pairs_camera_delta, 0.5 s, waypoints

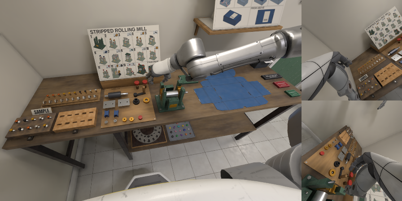R 38 -102 613, -4 28 96, -100 1 -4, 46, tips 14 20 133, 26 82 135, 7 82 135, -11 43 71. L -569 -74 260, 0 62 78, 16 77 -62, 104, tips 9 10 133, 25 -112 135, 6 -113 135, -11 -113 131. Base. Head -9 51. Camera 603, 0 -62 -78

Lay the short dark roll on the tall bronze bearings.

R: position x=-109 y=+15 z=+49 rotation rx=-10.3 ry=+18.6 rz=+26.7 grip=+1 thumb thumb_x=+0 thumb_y=-1 thumb_z=+1 index index_x=+0 index_y=+0 index_z=+0 middle middle_x=+0 middle_y=+0 middle_z=+0 ring ring_x=+0 ring_y=+0 ring_z=+0 | L: position x=+0 y=+0 z=+0 rotation rx=+0.0 ry=+0.0 rz=+0.0 | base forward=+0 left=+0 turn_left=+0.0
